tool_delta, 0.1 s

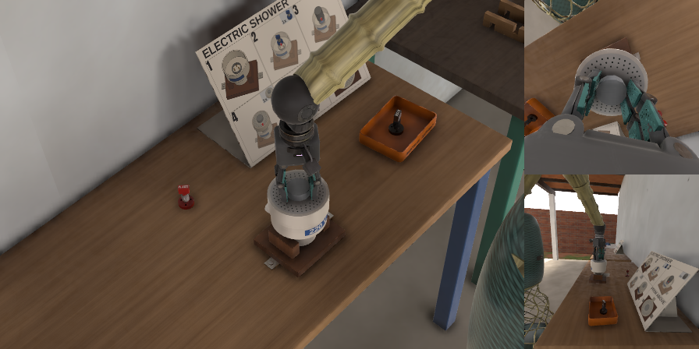R 7 1209 1045, 0 100 0, -100 0 -7, 45. Camera 1388, -4 75 66, 100 5 0

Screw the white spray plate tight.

R500501499500500542491
